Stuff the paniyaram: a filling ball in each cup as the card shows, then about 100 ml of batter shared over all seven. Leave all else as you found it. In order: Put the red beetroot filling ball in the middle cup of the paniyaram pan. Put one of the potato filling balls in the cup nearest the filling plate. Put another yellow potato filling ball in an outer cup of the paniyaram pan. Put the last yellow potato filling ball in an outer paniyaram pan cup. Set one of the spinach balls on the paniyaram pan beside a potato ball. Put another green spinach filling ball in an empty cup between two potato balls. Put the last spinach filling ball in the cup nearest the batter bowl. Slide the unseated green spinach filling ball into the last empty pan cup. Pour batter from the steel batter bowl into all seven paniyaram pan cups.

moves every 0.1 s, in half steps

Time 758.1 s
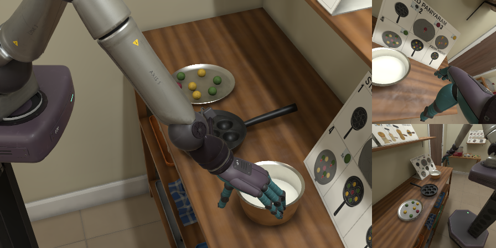C538 R518732477500600500599500488096t515488623i521606624m504606625r487607622l472604602e446607494

R498498501
hold
Ri501500500r500489501l500498501
Ri502500500m501500500r500458494l502476507
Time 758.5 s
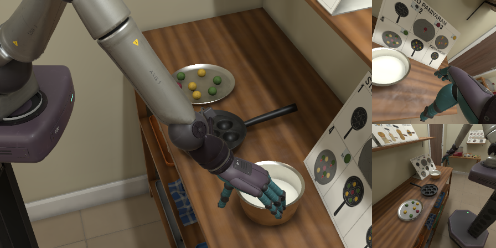C538 R518732477500600500599500489096t515488623i522605624m504606625r487600622l472603603e445607494

Rm502500500r502436467l506446496
Rm502500500r503448447l507438468
Ri501500500r502475456l504461454
Rl502488462
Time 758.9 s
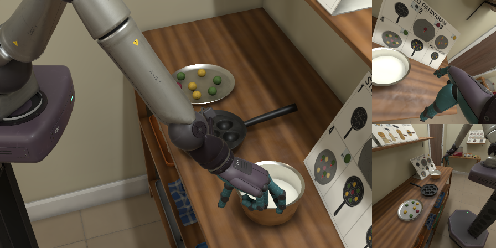C538 R518732477500600500599500489096t515488623i523605624m506606625r490540572l478538570e445607494

hold
Rt500501500i500499500m500499500r500501495l501500494
R496500509500498500500t500512501i500485501m500488500
R491502523500496500500i500485501
